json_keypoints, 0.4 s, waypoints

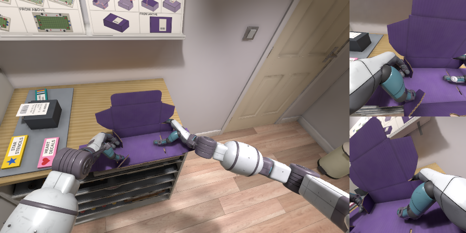R 778 -31 903, 41 77 -48, 91 -34 23, 74, tips 29 13 153, 30 105 154, 6 110 155. L 752 173 927, -9 -56 -83, -100 2 9, 58, tips 23 -19 153, 30 -97 154, 6 -97 154. Base. Camera 330 243 1630, 52 -42 -74, -50 -86 14
{"right": {"points": [728.7, -123.2, 961.5, 735.3, -14.6, 892.4, 820.8, -46.5, 914.2], "thumb": [29.4, 12.9, 153.3], "index": [30.2, 104.6, 154.3], "middle": [5.8, 109.6, 154.6]}, "left": {"points": [761.8, 240.3, 1026.7, 712.7, 174.4, 930.9, 790.4, 172.6, 924.1], "thumb": [22.9, -18.9, 153.0], "index": [30.1, -97.3, 154.4], "middle": [5.9, -97.3, 154.2]}, "base": [0.0, 0.0, 0.000]}

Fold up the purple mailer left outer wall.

{"right": {"points": [729.5, -122.2, 947.5, 735.3, -12.1, 879.9, 823.2, -45.5, 901.9], "thumb": [21.1, 10.0, 153.1], "index": [30.2, 104.8, 154.3], "middle": [5.8, 109.5, 154.7]}, "left": {"points": [773.5, 264.5, 1032.0, 726.3, 203.3, 932.2, 804.6, 205.3, 924.9], "thumb": [21.8, -17.9, 154.0], "index": [30.1, -97.2, 154.3], "middle": [5.9, -98.0, 154.5]}, "base": [0.0, 0.1, 0.000]}
